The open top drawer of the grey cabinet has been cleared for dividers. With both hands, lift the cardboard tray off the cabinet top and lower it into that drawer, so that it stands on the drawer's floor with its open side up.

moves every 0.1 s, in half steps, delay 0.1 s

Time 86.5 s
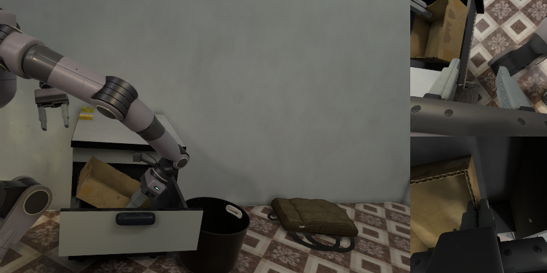C516 R461632472445582485528501404007e453540440 L391585504534580450407523473057e314540574

hold
R502506500
R504504501
R510502502
R518502503
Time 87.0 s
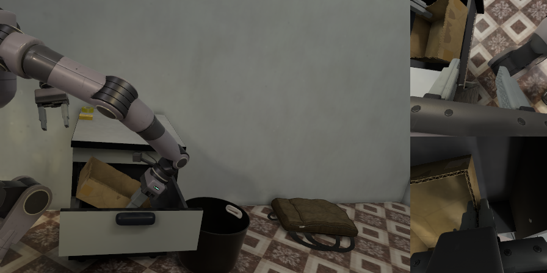C516 R462632472445582485528501404007e453540440 L391585504534580450407523473057e314540574

R531502508501500496500
R544504513502500492500
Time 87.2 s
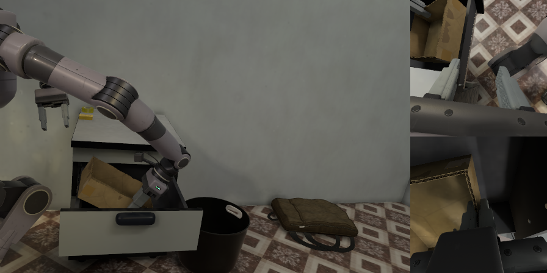C516 R464632473445582485528501404007e454541442 L391585504534580450406523473057e314540574

R548508514503500482500
R541514510507500473500
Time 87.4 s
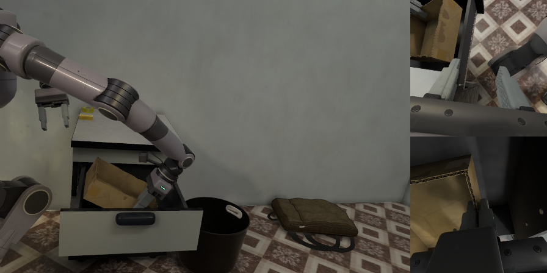C516 R469632474448584486528501404007e454541444 L391585504534580450406523473057e314540574

R526518505508502469500
R510520502508502469500
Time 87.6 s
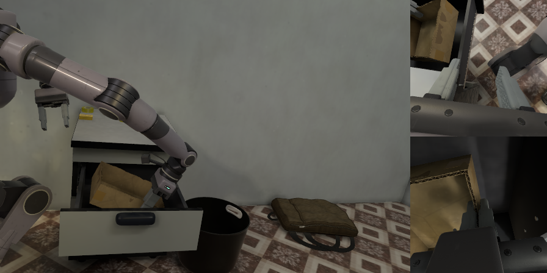C516 R473633475458590488528500404007e454539441 L391585504534580450407523473057e314540574

R500520498508500471500
R494520497507500473500
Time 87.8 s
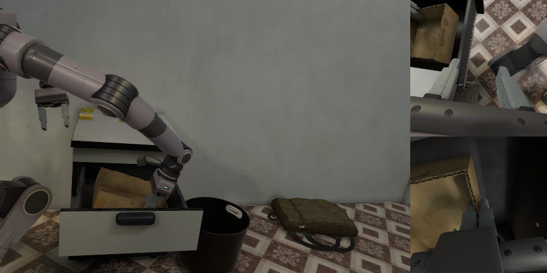C516 R474635476469595491528500404007e453537437 L391585504534580450407523473057e314540574

R493520496507502477500
R493516496505502483500
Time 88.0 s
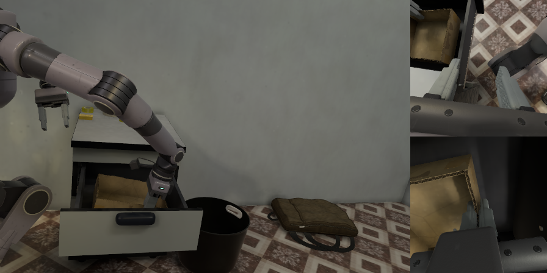C516 R473637476479598494528500404007e453535433 L391585504534580450406523473057e314540574

R494510497504500491500
R496506497501500496500
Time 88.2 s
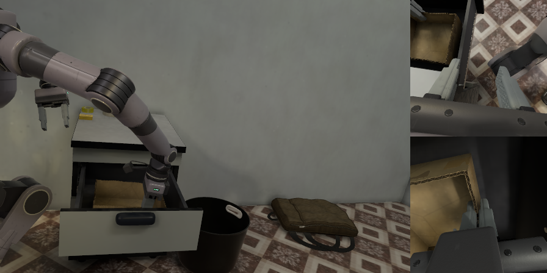C516 R473638475486599496528500404007e452534432 L391585504534580450406523473057e314540574

hold
R496502499500500500500
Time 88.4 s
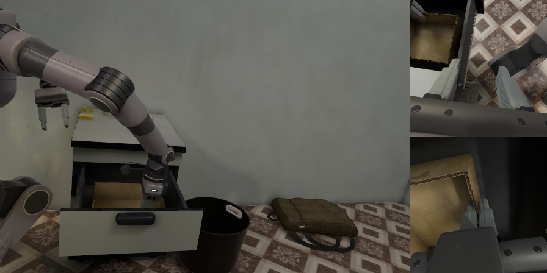C516 R473639475487599497528500404007e452534432 L391585504534580450406523473057e314540574

hold
R498502498
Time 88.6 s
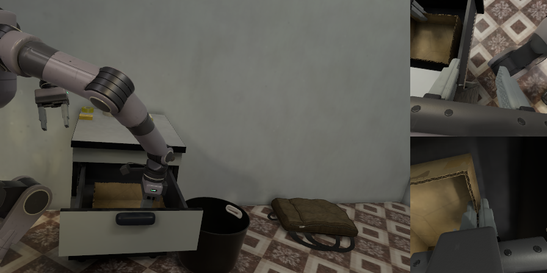C516 R472639475488599497528500404007e452534431 L391585504534580450406523473057e314540574

R500502498500500502512
hold
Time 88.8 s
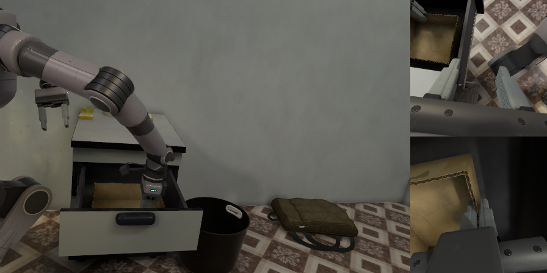C516 R472639475488599497528501404007e452534431 L391585504534580450406523473057e314540574

hold
hold
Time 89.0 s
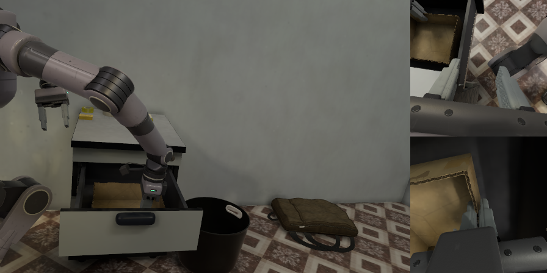C516 R472639475487599497528501404007e452534431 L391585504534580450406523473057e314540574

hold
hold
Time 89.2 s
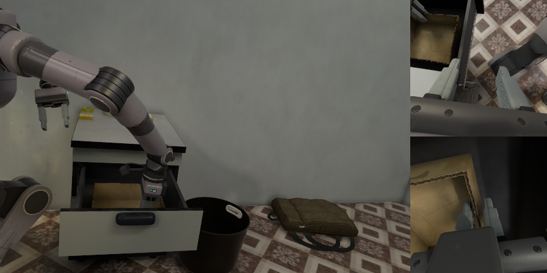C516 R472639475487599497528501404019e452534431 L391585504534580450406523473057e314540574

R500496500
R500486500
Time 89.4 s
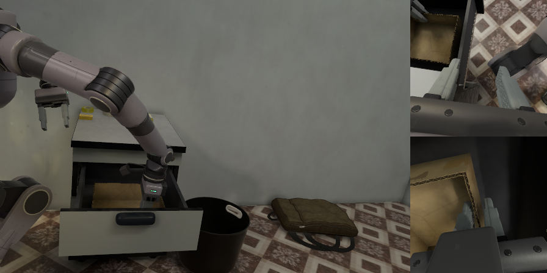C516 R472639475487599497528500404019e452534431 L391585504534580450406523473057e314540574

R500472500
R498450500
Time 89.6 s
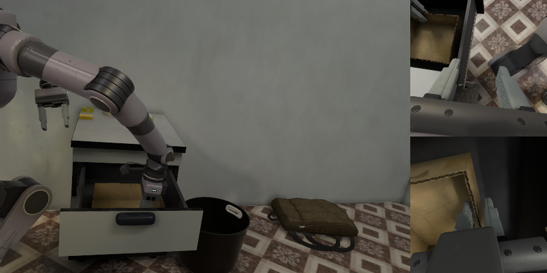C516 R472637475487599497528500404019e452532430 L391585504534580450406523473057e314540574

R498430502
R498418500
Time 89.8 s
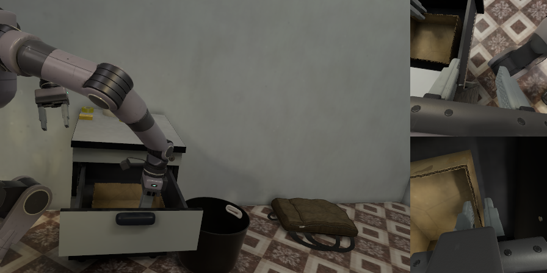C516 R472630475487599497528501404019e451529426 L391585504534580450406523473057e314540574

R496414499500500502537
R485414495
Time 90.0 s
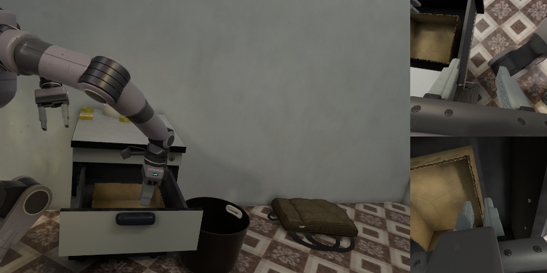C516 R472621475487599497528500404019e450525422 L391585504534580450406523473057e314540574

R473416493
R469424492
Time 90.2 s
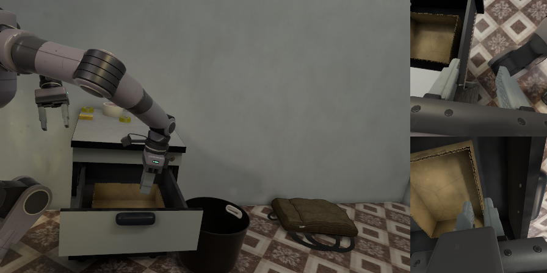C516 R470611475487599497528500404019e447521418 L391585504534580450406523473057e314540574

R473438493
R480456496
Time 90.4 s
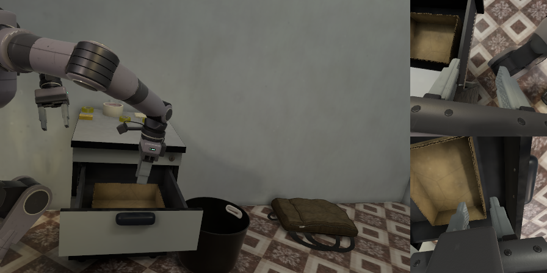C516 R467603474487599497528500404056e445519414 L391585504534580450406523473057e314540574

R488472498
R494486499
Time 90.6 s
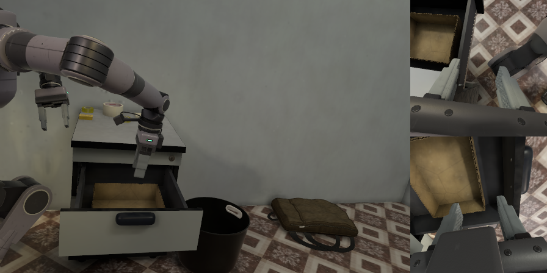C516 R465599473487599497528500404056e444518413 L391585504534580450406523473057e314540574

hold
hold
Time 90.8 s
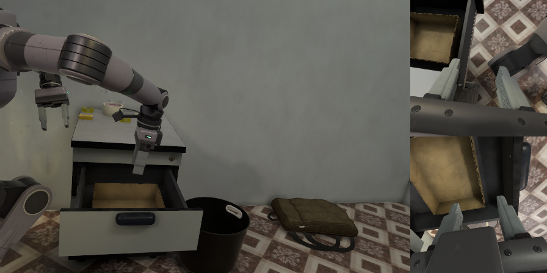C516 R465597473487599497528500404056e444517413 L391585504534580450406523473057e314540574

hold
hold
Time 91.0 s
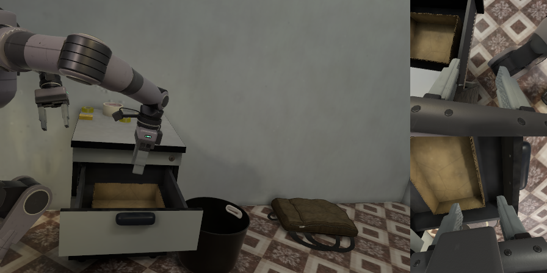C516 R465598473487599497528500404056e444518413 L391585504534580450406523473057e314540574

hold
hold
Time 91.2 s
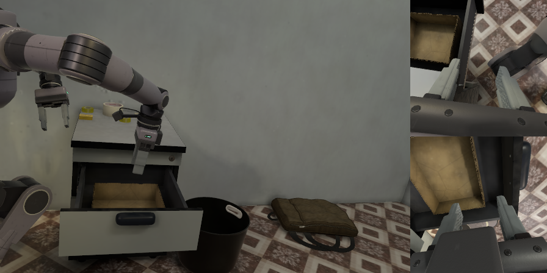C516 R465598473487599497528501404056e444518413 L391585504534580450406523473057e314540574

hold
hold
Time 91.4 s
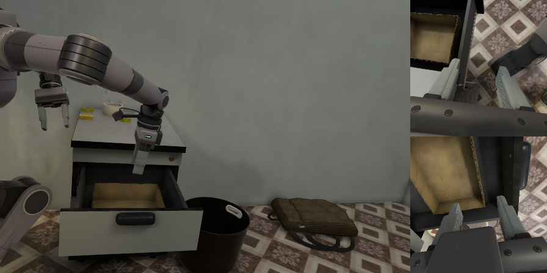C516 R465598473487599497528500404056e444518413 L391585504534580450406523473057e314540574

hold
hold
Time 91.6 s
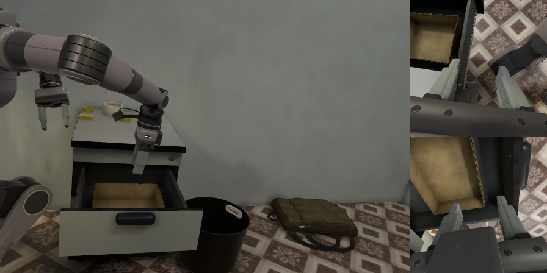C516 R465598473487599497528500404056e444518413 L391585504534580450406523473057e314540574

done
